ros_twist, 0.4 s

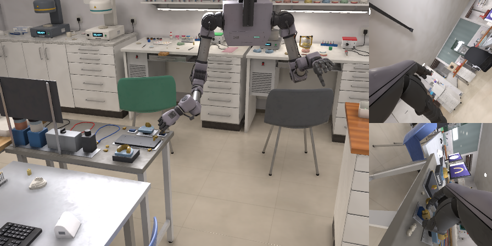R 425 -498 26, -23 -60 -77, 90 -43 6, 14, tips 15 26 125, 22 67 126, 5 43 74, -11 40 66, -27 38 59. L 559 337 376, 80 19 -57, -60 25 -76, 96, tips 15 12 123, 26 -105 124, 5 -106 125, -16 -106 122, -40 -102 103. Base. Camera 2420 -220 958, -91 -7 -40, -6 100 -3

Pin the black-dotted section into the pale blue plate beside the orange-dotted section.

right_twist: {linear: {x: 0.001, y: 0.006, z: -0.001}, angular: {x: -0.64, y: 0.27, z: 0.05}}
right_gripper: {position: 0.014}
right_thumb: {thumb_x: 0.000, thumb_y: 0.000, thumb_z: 0.000}
right_index: {index_x: 0.000, index_y: 0.000, index_z: 0.000}
right_middle: {middle_x: 0.000, middle_y: 0.000, middle_z: 0.000}
right_ring: {ring_x: 0.000, ring_y: 0.000, ring_z: 0.000}
right_little: {little_x: 0.000, little_y: 0.000, little_z: 0.000}
left_twist: {linear: {x: 0.000, y: 0.000, z: 0.000}, angular: {x: 0.00, y: 0.00, z: 0.00}}
left_gripper: {position: 0.096}
left_thumb: {thumb_x: 0.000, thumb_y: 0.000, thumb_z: 0.000}
left_index: {index_x: 0.000, index_y: 0.000, index_z: 0.000}
left_middle: {middle_x: 0.000, middle_y: 0.000, middle_z: 0.000}
left_ring: {ring_x: 0.000, ring_y: 0.000, ring_z: 0.000}
left_little: {little_x: 0.000, little_y: 0.000, little_z: 0.000}
cmd_vel: {linear: {x: 0.000, y: 0.000}, angular: {z: 0.000}}
